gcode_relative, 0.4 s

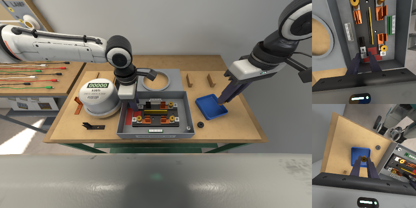R 373 -267 142, 1 0 -100, -27 96 0, 22. L 397 93 60, 0 0 -100, -100 0 0, 34. Base. Head 0 57. Camera 140 0 473, 54 0 -84, 0 -100 0

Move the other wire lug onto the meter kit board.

T1 G91 G1 X0.0 Y0.0 Z0.0 A0.0 B0.0 C0.0 S0.0
T2 G91 G1 X-0.1 Y0.0 Z-2.5 A0.0 B0.0 C0.0 S0.0
